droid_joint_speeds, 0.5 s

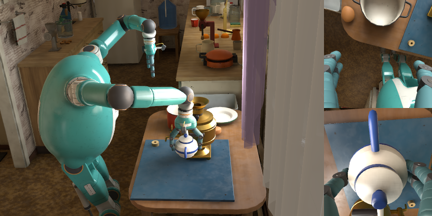R joints 100 87 -97 106 -78 74 48, 437 -366 203, -1 0 -100, -98 21 1, 92, tips 0 -57 146, 12 53 147, -12 53 147. L joints 107 79 -68 124 -65 95 -19, 348 205 351, 1 0 -100, 0 -100 0, 126, tips 0 75 145, 12 -74 147, -12 -74 147. Torso joints 474. Camera 232 -1825 1085, 7 90 -43, 99 -10 -6

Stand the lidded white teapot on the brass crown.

[0.38, -0.07, 0.10, -0.14, 0.25, 0.41, 0.05, 0.38, 0.000, 0.000, 0.000, 0.000, 0.000, 0.000, 0.000, 0.000, 0.000, 0.00, 0.00, 0.00, 0.00, 0.00, 0.00, 0.00, 0.00, 0.000, 0.000, 0.000, 0.000, 0.000, 0.000, 0.000, 0.000, 0.000, 0.000]
